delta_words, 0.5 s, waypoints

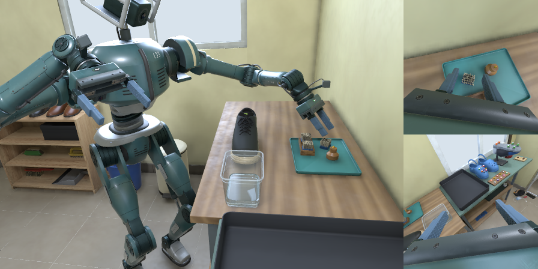R -182 203 600, 64 53 -55, -65 0 -76, 110. L 404 442 943, 50 76 -41, -63 0 -78, 54. Base. Camera 517, -3 42 91, 100 7 0

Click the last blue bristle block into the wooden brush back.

R right 0 L down 41 cw 1 B500500500
